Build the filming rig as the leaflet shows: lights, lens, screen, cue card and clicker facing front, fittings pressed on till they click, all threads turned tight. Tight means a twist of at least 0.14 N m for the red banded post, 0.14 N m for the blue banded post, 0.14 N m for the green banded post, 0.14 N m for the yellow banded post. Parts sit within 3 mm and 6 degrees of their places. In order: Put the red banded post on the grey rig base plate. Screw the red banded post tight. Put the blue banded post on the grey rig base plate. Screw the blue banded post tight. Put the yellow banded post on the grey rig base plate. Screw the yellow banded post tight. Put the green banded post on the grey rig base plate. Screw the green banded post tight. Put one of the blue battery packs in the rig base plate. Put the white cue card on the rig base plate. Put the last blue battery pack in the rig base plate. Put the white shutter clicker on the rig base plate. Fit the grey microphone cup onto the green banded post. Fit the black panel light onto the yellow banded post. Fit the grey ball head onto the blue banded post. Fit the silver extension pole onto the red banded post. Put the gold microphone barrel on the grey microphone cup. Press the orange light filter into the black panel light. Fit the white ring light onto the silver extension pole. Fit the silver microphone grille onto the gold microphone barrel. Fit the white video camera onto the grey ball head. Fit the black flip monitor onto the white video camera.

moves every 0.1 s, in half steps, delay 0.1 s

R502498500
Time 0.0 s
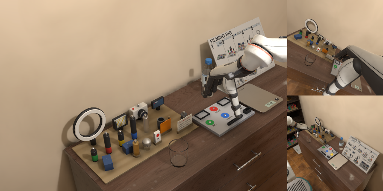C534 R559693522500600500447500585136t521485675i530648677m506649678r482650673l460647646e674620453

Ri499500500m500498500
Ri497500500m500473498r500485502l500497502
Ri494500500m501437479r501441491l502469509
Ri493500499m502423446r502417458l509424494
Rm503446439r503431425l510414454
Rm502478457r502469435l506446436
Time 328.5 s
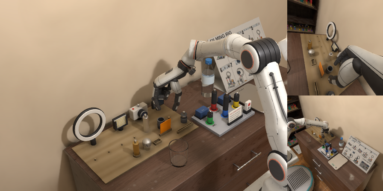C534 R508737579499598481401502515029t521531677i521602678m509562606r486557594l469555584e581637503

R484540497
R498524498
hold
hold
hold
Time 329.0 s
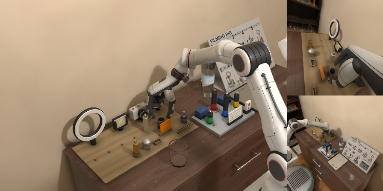C534 R503746578499598479401501511029t521531677i521602678m509562606r486557594l469555584e577641507

hold
hold
R504500500
hold
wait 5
R502506498500500502500
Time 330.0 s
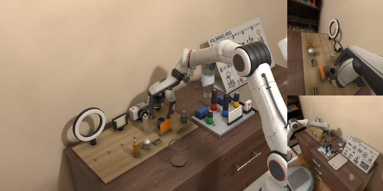C534 R504746579498598479401501512029t521531677i521602678m509562606r486557594l469555584e577641507

R502514498
R502524500500500502500
R500530500
R500528498
R500518498
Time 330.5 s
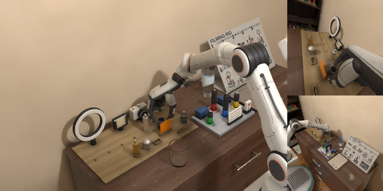C534 R504752579497598479401500511029t521531677i521602678m509562606r486557594l469555584e577643509

hold
hold
hold
Rt500508500i500494500
R502500498
Rt500507500i500494500
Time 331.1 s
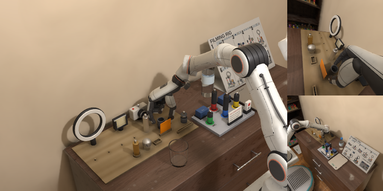C534 R503754579497598479401500511027t521533677i521601678m509562606r486557594l469555584e577643510

Rt500505500i500493500
Rt500505500i500493500
Rt500501499i500498499
R502498500t501508498i501492498m500500498r500500498l501500499
Rt501516495i502484495m500499495r500500496l501501496
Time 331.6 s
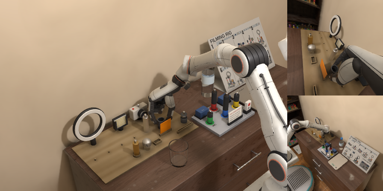C534 R504754578497598479401500511017t521540677i522594679m509562605r486557594l469555584e577643510

Rt502523494i503478494r500500496
Rm500500495r500500496l501501496
Rm500500495r500500496l501501497
Rr500500496l501501497
Rm500500496r500501496l500501497
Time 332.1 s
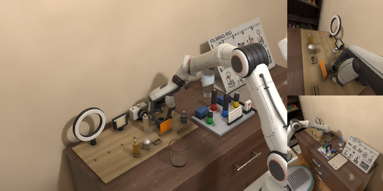C534 R504754579497598479401500511014t522542677i522592678m509562599r486557588l470557579e577644510

Rm500500496r500501496l500501497
hold
R500490498t501521494m500500496r500501496l500501497
R500478498
R504460500m500501497r499501497l500501498
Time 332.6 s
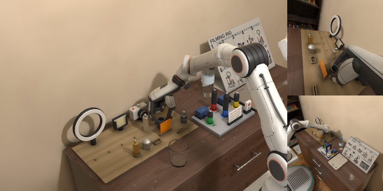C534 R504753579497598479401500511014t522542677i522592678m509561593r486558583l470558574e577643510

R510438499500502500500
R526424500500510500500m500502499r499502499
R552420500500520500500
R576430500500528500500
R590450501500534500500
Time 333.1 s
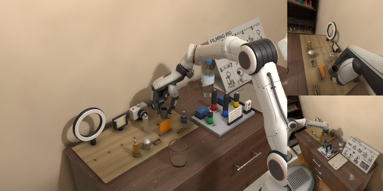C534 R509737579495598480402499519015t521542677i522592678m509563589r486560580l469559573e582636502

R598470500498536500500
R598486500498536498500
R600492500500538498500
R598490498500538498500
R598490498500538498500
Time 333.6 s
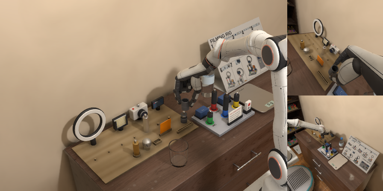C534 R534729579488598483414499551015t521542677i522592678m509564589r485560580l469559573e595625486

R596492500500536498500
R586498499500532496500
R570508500498526496500
R546518500498518496500
R520524500
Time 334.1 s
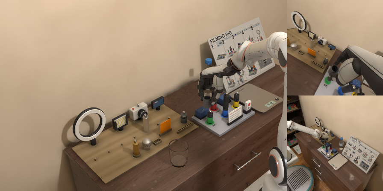C534 R558728579483598487435499576015t521542677i522592678m509564589r485560580l469559573e601621473

R504518500
hold
hold
R500498498502500500500
hold
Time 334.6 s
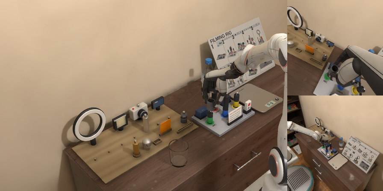C534 R561732579484598486437500578015t521542677i522592678m509564589r485560580l469559573e601622474

hold
hold
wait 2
R498504498
R498508498
R498508498
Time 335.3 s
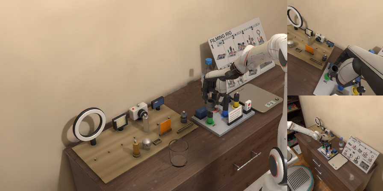C534 R560733579484598487437500578015t521542677i522592678m509564589r485560580l469559573e601621474

R500506498
R500506498
R500506498
R500504498
R502502500
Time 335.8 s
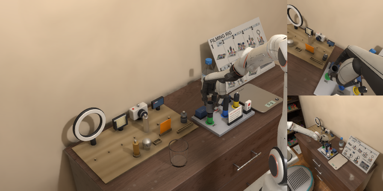C534 R560735579484598487437500578015t521542677i522592678m509564589r485560580l469559573e601622475

R502502500
hold
R500498498
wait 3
Rt503531489i505469488r500501500
R500500498t504538485i507462484
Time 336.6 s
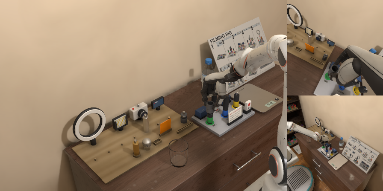C534 R560735579484598487437500578015t521542677i522592678m509564589r485560580l469559573e601622475

R500506498t504540485i507460484
R500514500t505540485r500501499
R498522500t515538486i491465484
R504528500t515537487i504467487m500501499
R504530500t509542484i507464485
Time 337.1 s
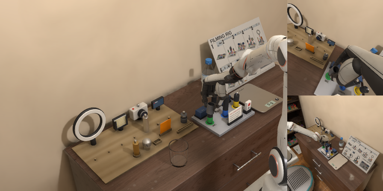C534 R560737579483598487437500578014t519541677i522590677m509564589r486561580l469559572e601622476

R504534498t504542484i507463484
hold
R506524498
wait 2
R506518498
R506510498
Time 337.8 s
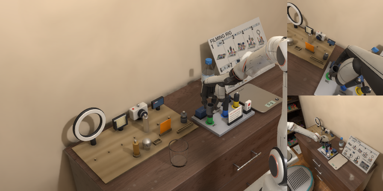C534 R559739579483598488438499578014t526541677i522589677m509565589r486561580l469559572e601622477

R506504500
R506498500t500531490i505472490
Rt500511497i502490497
Rt500499500i499500500
Rt500499500i500501500
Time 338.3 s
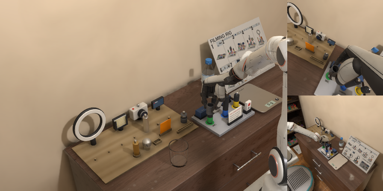C534 R559739579483598487437499578014t526541677i522590677m509565589r486561580l469559572e601622477

Rt500498500i500501500
Rt499498500i500501500
Rt499493500i500504500m500499503r500499502l500499502
Rt497493500i500507500m500498509r500500505l500499504
Rt496496500i499508500m500497510r500497508l500498504
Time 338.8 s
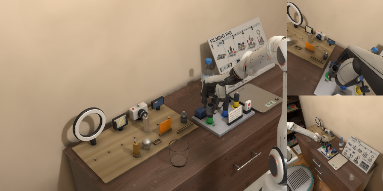C534 R560739579484598487437500578021t526537677i522594678m509564589r486561580l469559573e601622477

Ri499503500m499498510r500499504l501498508
Rm499500508r500496506l501498506
Rt499500500m500500503r500497505l500500504
Rm500501503l501500502
Rr500500503l501500502
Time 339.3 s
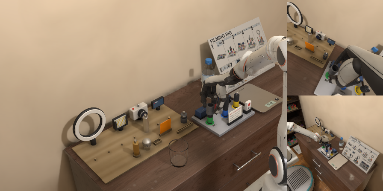C534 R560739579484598487437500578027t522533677i521601678m509561603r486556590l469556582e601622477

Ri500499500r500501502
R500496498r500501502l500499502
R500486498m500500501
R500474498t499501500
R500456498t500505499i501496499r500500499l501500499
R494444498t500501500i500499500r500501500l501500500
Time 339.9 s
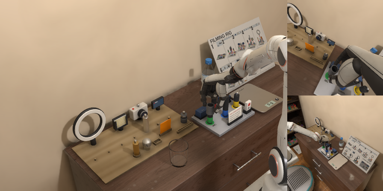C534 R560736579484598487437500578026t522533677i521600678m509561605r486557594l469555585e601622475

R470448498t500505499i500496499m500500499r500500499l501500499
R440458497502500498500t501510498i501491499m500500496r500501496l500501497
R415476497504500496500t500498500i500500501m500500501r500500501l500500501
R402488498506500496500t499493501i499504501l500500501
R393498496506500498500
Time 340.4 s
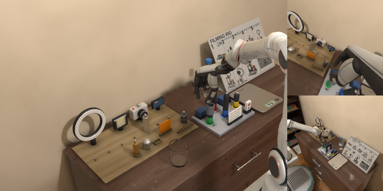C534 R549725579485598489438500578015t522541675i522594677m509561602r486557591l470556583e599621470

R395502494506500498500
R395504494506500498500t500499500
R393502496506500498500
R393504496506500498500
R393504496506500498500
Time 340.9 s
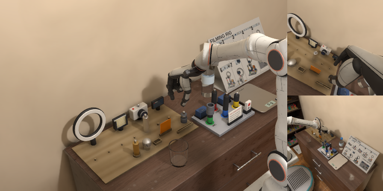C534 R520725578490599493437500578026t521533677i521600678m509561606r486557594l470556584e592622475

R395504494506500500500
R395504494506500500500t500501500i500499500
R397504496506500498500
R395504496506500498500
R395504496506500500500
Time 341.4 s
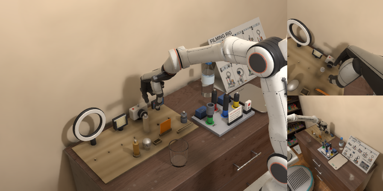C534 R491727578494600497437499578025t521533676i521599678m509561606r486557594l470556584e580627482

R397506496506500500500
R399512496506500498500
R401520496506500498500
R422534498506500500500
R448540500
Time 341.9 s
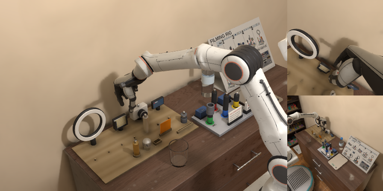C534 R463730578498600501437498578025t521534676i522599678m509561606r486557594l470556584e563636489

R476536500502502502500
R494526500
R504512500
hold
R504498502
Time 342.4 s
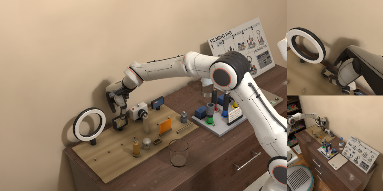C534 R455738578498600502438497578025t521534676i522599678m509561606r486557594l470556584e557641491

hold
hold
hold
R504498500
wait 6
R504504500t501505500i500495500
R504512502
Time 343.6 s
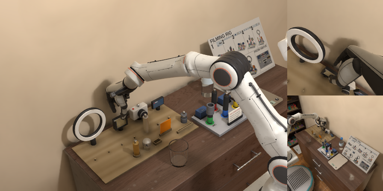C534 R455738578498600503438496578025t521534676i522599678m509561606r486557594l470556584e557641491

R504524502500500498500t500504500i500495500
R502530502t500504500i500496500
R502526500t500503499i500496499r500500499
R504516498t501518495i502481494m500500497r500500497l500500498
R504506498t500501500i500497500m500501500r499500500l501500500
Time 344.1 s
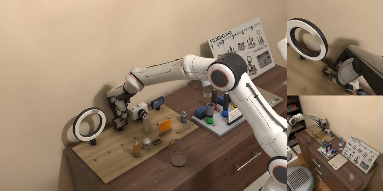C534 R456745578499600502438497578013t522542676i522591678m509561605r486557594l470556584e555643493

Rt501513497i502487497m500500498r500500498l501500498
Rt502516495i503484494m500500495r500500496l501501496
R502498500t502523492i504477491m500500495
Rt504536485i506466484m500500495r500500496l501501496
Rt505539482i507463481m500500496r500501496l500501497
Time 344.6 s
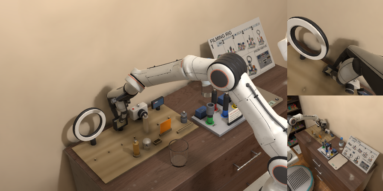C534 R456746578499600502438497578000t522550674i524581676m509562600r486557589l470557580e555643493

Rt505541481i507461480m500500496r500501496l500501497
Rt505542480i508459479m500500496r500501496l500501497
Rm500500496r499501496l500501497
Rm500500496r499501496l500501497
R502496500m500501496r499501497l500501497
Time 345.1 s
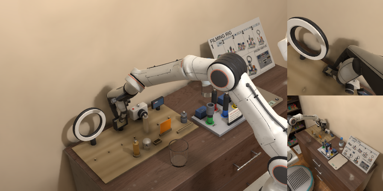C534 R456746578499600502438497578000t522551674i523581676m509562593r486558582l469558575e555643493

R502486500
R504470500t506542480m500502498r500502499
R508446501
R518426503
R539414507
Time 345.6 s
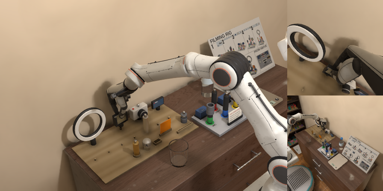C534 R457738579498600503438497578000t522551674i523581676m510564590r486560580l469559572e557641492

R561412513
R580418518
R588430519
R594440521
R600446520
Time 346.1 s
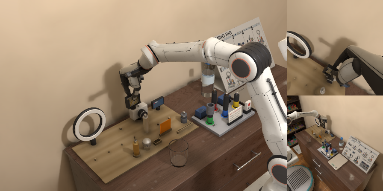C534 R475717582498600503438496578000t522551674i523581676m510564589r486560580l469559572e570632486

R602450520
R602456522
R606462524
R610466523
R608470523
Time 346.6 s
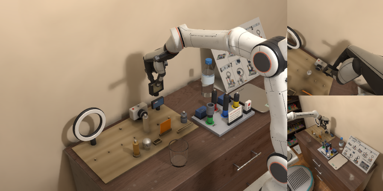C534 R502705588498600503438496578000t522551674i523581676m510564589r486560580l469559572e584625479

R608476523
R610484523
R612490521
R612498523
R612504523
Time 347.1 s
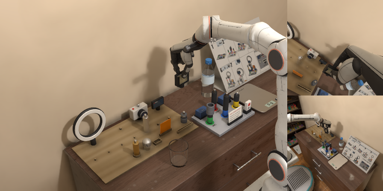C534 R532701594498600503438496578000t522551674i523581676m510564589r486560580l469559572e594622474

R610510523
R610516523
R608522523
R608528521
R606528522
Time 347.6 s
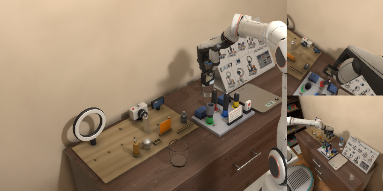C534 R561705600498600503438496578000t522551674i523581676m510564589r486560580l469559572e599622475

R608530521
R606530522
R602532520500500500500
R588532517
R569536513
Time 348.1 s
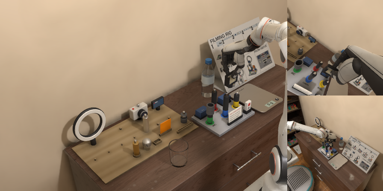C534 R589714606497600503437496578000t522551674i523581676m510564589r486560580l469559572e604624481

R539532507
R512524501
R500512498
R498502498
hold
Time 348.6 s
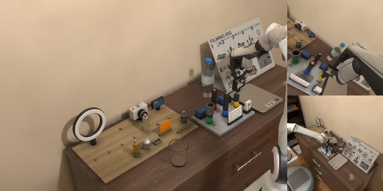C534 R597721607497600502438496578000t522551674i523581676m510564589r486560580l469559572e607625486

hold
hold
hold
R498498496
hold
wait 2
